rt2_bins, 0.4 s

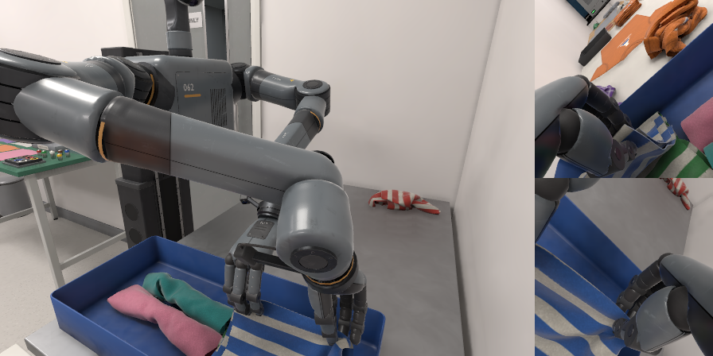R 584 -304 911, 14 -12 -98, 0 99 -12, 0, tips 16 43 122, 25 59 124, 6 58 124, -13 54 121. L 442 -311 915, 8 -22 -97, 2 97 -22, 1, tips 18 -41 122, 25 -58 124, 6 -58 124, -13 -55 121. Base. Camera 658 -636 1260, -45 83 -32, 88 48 0

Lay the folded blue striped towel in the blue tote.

0 128 144 106 123 128 127 255 128 128 128 128 128 128 128 128 128 128 128 128 128 144 106 132 127 128 255 128 128 128 128 128 128 128 128 128 128 128 128 128 128 128
